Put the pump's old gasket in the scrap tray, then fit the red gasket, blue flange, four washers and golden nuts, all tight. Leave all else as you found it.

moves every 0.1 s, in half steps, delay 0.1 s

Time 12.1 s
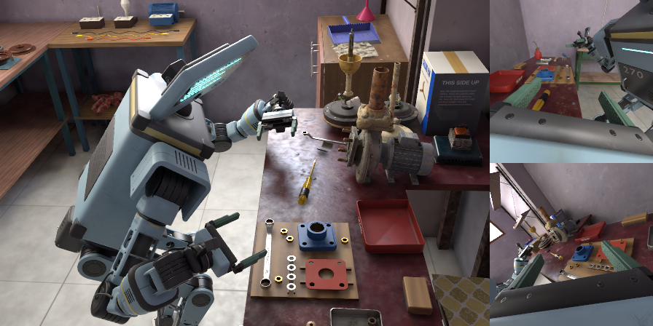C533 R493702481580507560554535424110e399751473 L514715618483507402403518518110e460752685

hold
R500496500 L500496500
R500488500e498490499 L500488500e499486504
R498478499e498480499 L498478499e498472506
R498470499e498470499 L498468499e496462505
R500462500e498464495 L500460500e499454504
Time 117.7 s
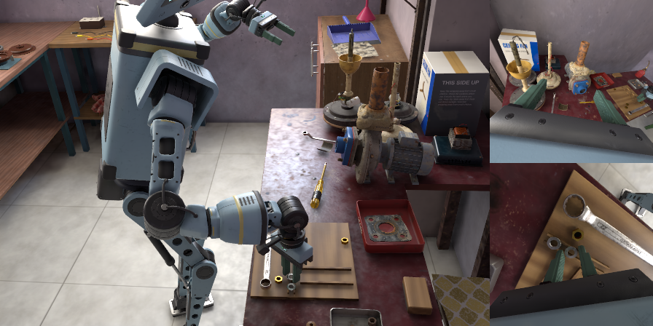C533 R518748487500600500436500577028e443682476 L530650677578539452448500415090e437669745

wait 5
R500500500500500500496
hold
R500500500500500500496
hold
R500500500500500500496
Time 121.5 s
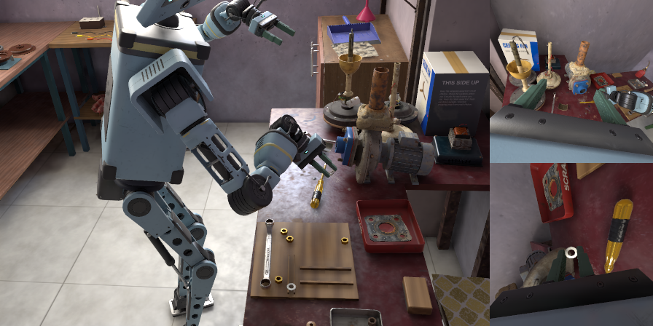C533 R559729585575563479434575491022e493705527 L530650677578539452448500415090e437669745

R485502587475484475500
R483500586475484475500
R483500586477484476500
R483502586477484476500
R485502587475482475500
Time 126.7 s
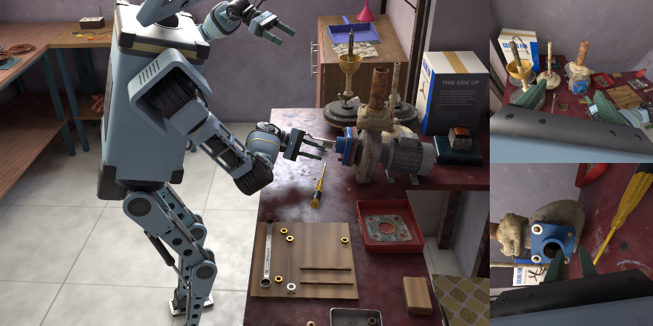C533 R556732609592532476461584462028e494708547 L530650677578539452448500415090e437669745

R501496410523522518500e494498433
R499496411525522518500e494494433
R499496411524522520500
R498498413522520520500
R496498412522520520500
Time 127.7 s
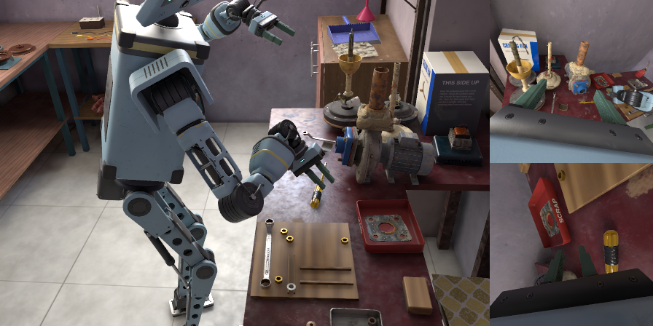C533 R552730558558576470427565523028e484703510 L530650677578539452448500415090e437669745

R473498399520520521500e467464420
R471500398522522521500e460460422
R468500397520522521500
R463502399518520520500
R460500400519518518500
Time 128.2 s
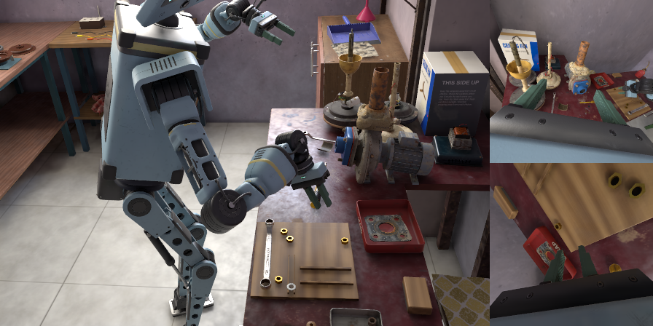C533 R545730533539589475423546545028e473691489 L530650677578539452448500415090e437669745

R457500401519518518500
R455500402516518519500e442436440
R454500404514516519500e439446454
R453500406515516517500e432462466
R452498404515516517500e429482483
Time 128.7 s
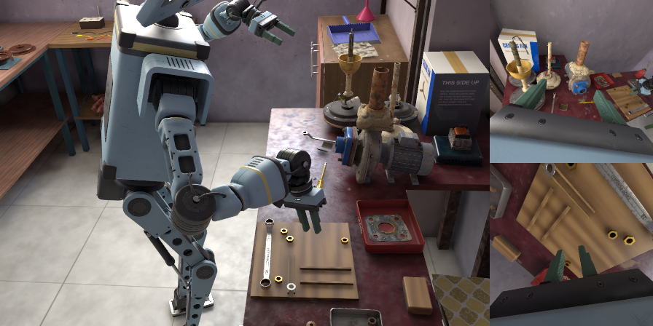C533 R533730507520597486426525562028e456676474 L530650677578539452448500415090e437669745

R450500403514518519500e433500495
R450500403512516518500
R451506407512516518500
R456510416513514516500
R470530441509510510500
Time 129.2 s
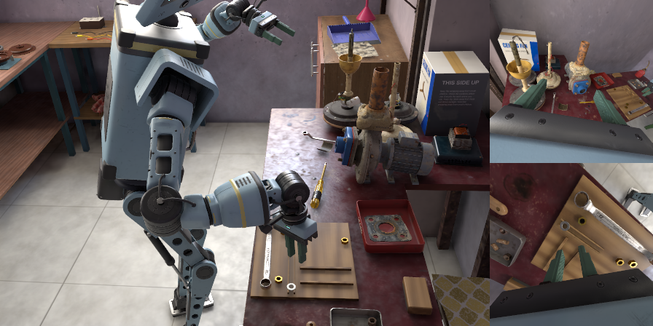C533 R519732481502600499434502575028e441676473 L530650677578539452448500415090e437669745

R482550465504506506500
R493554486
R499546497
R500526500
hold
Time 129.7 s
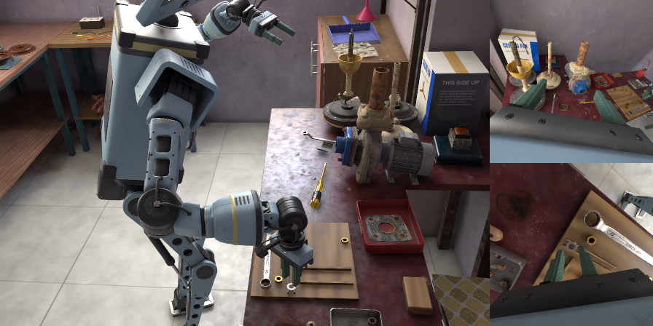C533 R518742478500600500435500576028e440679475 L530650677578539452448500415090e437669745

hold
R500502500
R502506501
R502508501
R500510500
R500512500
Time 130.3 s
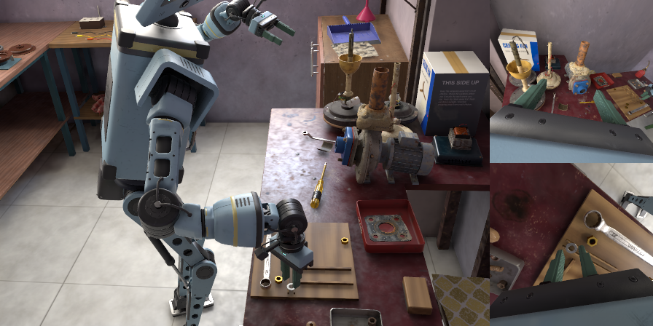C533 R518744478500600500435501576028e440679475 L530650677578539452448500415090e437669745

R499512502
R500510500
R500510500
R500510500
R500512500
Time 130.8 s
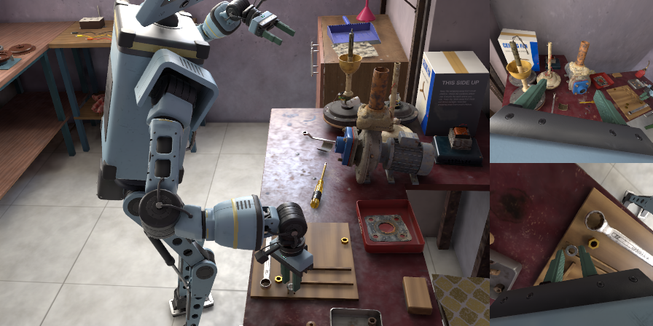C533 R518747478501600500435501576028e441680475 L530650677578539452448500415090e437669745

R500512500
hold
R500500500
hold
hold
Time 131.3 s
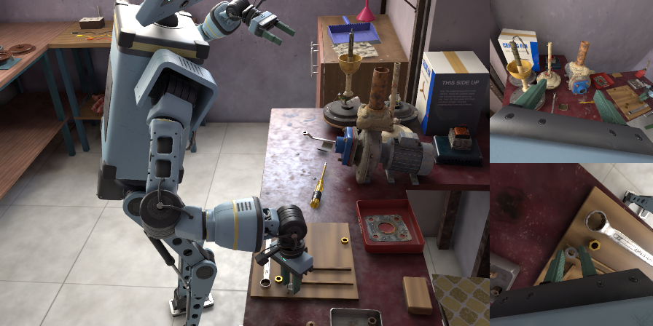C533 R518748478500600500435500576028e441681476 L530650677578539452448500415090e437669745

hold
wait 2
R500500500500500500496
hold
R500500500500500500496
hold
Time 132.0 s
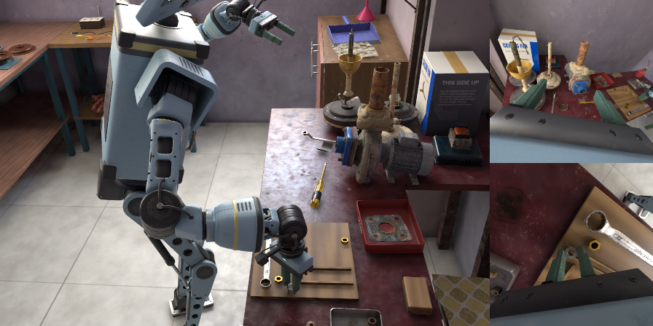C533 R518748478500600500435501576022e441681476 L530650677578539452448500415090e437669745

R500500500500500500496
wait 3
R500474500
R501450503
R503436508
R510438519497500497500
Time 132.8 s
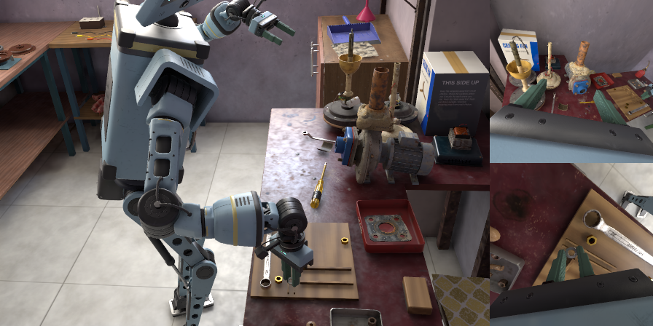C533 R518739479501600500435501576022e440678474 L530650677578539452448500415090e437669745

R524456548493496491500
R538478578491494486500
R545492593490492483500
R548500601488492480500
R549502603489492478500
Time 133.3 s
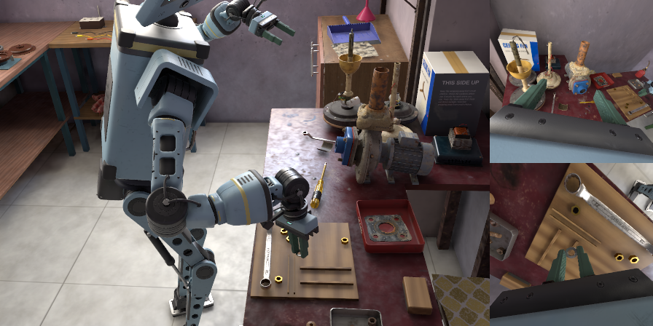C533 R527733499514599491433516572022e448678474 L530650677578539452448500415090e437669745

R547500603489492478500e560520517
R547500603489492478500e562536529
R545500604489490478500e561550541
R542502605487490478500e556562554
R540500606486490475500e549566567
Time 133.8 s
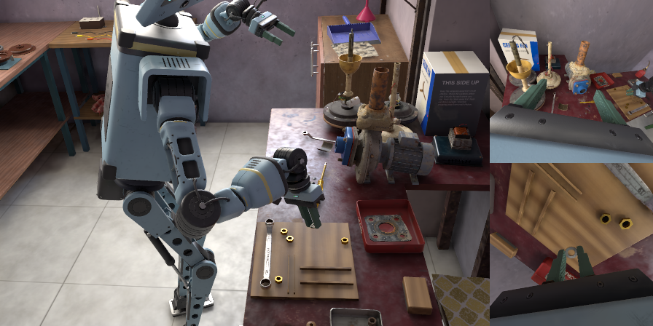C533 R541733529537591481433540563022e465689483 L530650677578539452448500415090e437669745

R534498608487488473500e542564573
R530498609486486471500
R524498608484486470500
R520494607485486468500
R516494605485486468500
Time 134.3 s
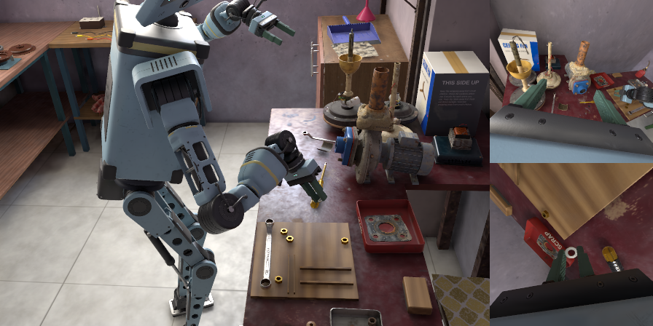C533 R548732558563574475441566547022e475704504 L530650677578539452448500415090e437669745

R511494601485486468500
R507494597483484467500
R502494593484484466500
R498492592485484466500
R497492589485484468500
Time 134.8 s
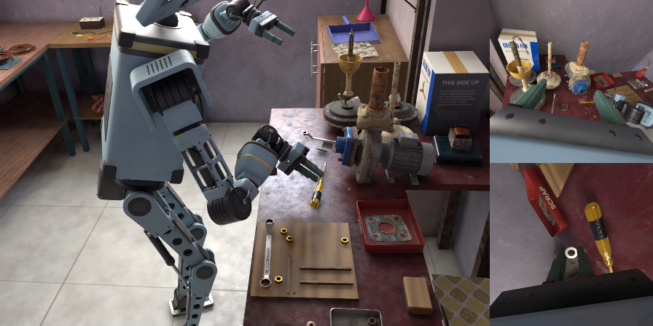C533 R548730582583550476458585531022e478712523 L530650677578539452448500415090e437669745

R497492589485484468500e513512559
R499492590485484468500e516508558
R501494589486484471500e514506562
R506498582487486473500e514504557
R527508556491490479500
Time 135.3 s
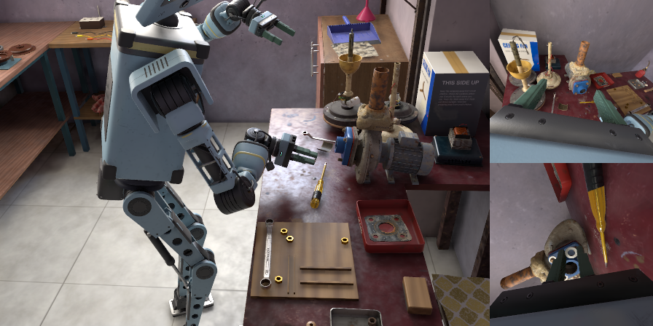C533 R549729608597519484483598512022e481714539 L530650677578539452448500415090e437669745

R549518528494494487500
R555520507498496495500
R547518495
R526510493
hold
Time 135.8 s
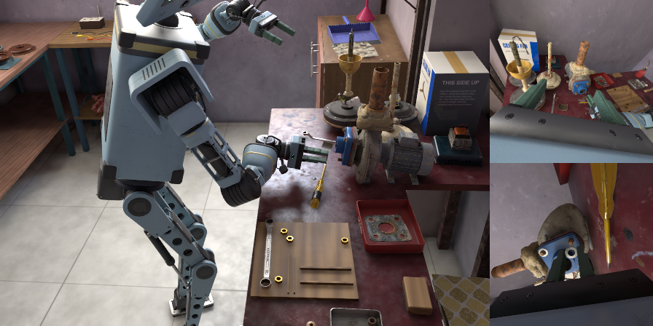C533 R560733609598515486487599510022e486713543 L530650677578539452448500415090e437669745

R500500500
hold
R503502499
R517502496
R531504493
R531504493
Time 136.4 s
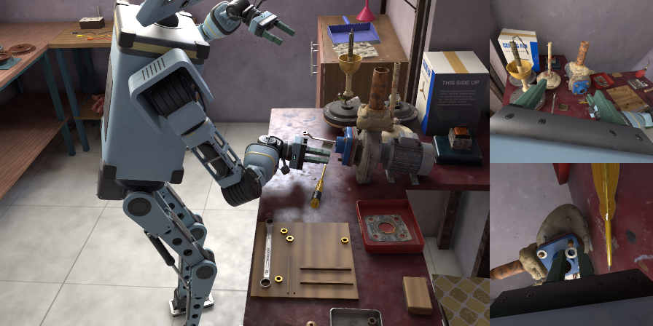C533 R563733608598515486486599510022e487712543 L530650677578539452448500415090e437669745

R524504494
R514502497
hold
hold
hold
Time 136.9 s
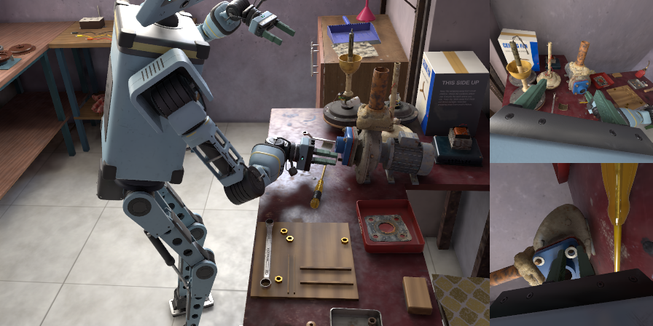C533 R567734607598515486486599510022e488711544 L530650677578539452448500415090e437669745

R503500499
R507500498
R509502499
R509502499
R509502499
R510502497
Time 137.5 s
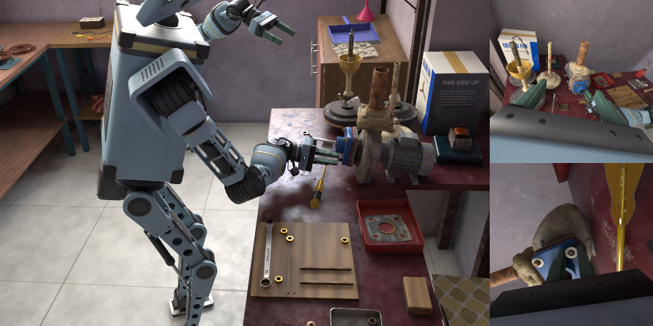C533 R569734607598515486486599510022e489711544 L530650677578539452448500415090e437669745

R509502499
R509502499
R509502499
R509502499
R509500499
